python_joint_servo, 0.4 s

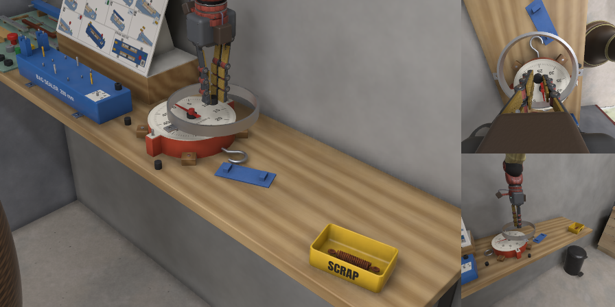R joints 13 30 29 74 0 47 93, 674 -152 131, 0 0 -100, -96 28 0, 20. Torso joints 313. Camera -236 -845 723, 68 48 -55, 58 -82 0
arm.servo_j([0.233, 0.529, 0.507, 1.289, -0.003, 0.816, 1.621])
arm.gripper.move(0.020)
torso.move(0.313)

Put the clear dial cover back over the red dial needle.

arm.servo_j([0.138, 0.519, 0.516, 1.304, -0.001, 0.806, 1.615])
arm.gripper.move(0.000)
